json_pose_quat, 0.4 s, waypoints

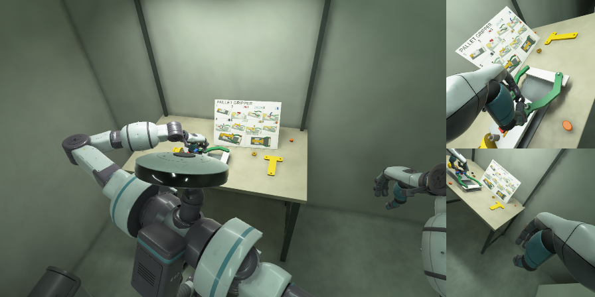R 527 -499 385, 0 1 -100, 81 59 0, 28, tips 22 33 153, 34 82 155, 9 82 154. L 574 388 106, 1 0 -100, -98 19 -1, 8, tips 24 -37 133, 26 -76 135, 9 -55 79. Base. Camera -159 -375 1075, 58 46 -67, 58 -81 -6
{"right": {"position": [0.527, -0.499, 0.385], "rotation": [0.001, -0.454, -0.891, -0.003], "gripper": 0.028, "thumb": [0.022, 0.033, 0.153], "index": [0.034, 0.082, 0.155], "middle": [0.009, 0.082, 0.154]}, "left": {"position": [0.574, 0.388, 0.106], "rotation": [0.003, -0.638, 0.770, -0.004], "gripper": 0.008, "thumb": [0.024, -0.037, 0.133], "index": [0.026, -0.076, 0.135], "middle": [0.009, -0.055, 0.079]}, "base": [0.000, 0.000, 0.000]}

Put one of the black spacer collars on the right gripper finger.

{"right": {"position": [0.528, -0.499, 0.385], "rotation": [0.001, -0.454, -0.891, -0.002], "gripper": 0.029}, "left": {"position": [0.572, 0.392, 0.103], "rotation": [0.004, -0.642, 0.767, 0.001], "gripper": 0.000, "thumb": [0.025, -0.041, 0.132], "index": [0.027, -0.072, 0.133]}}
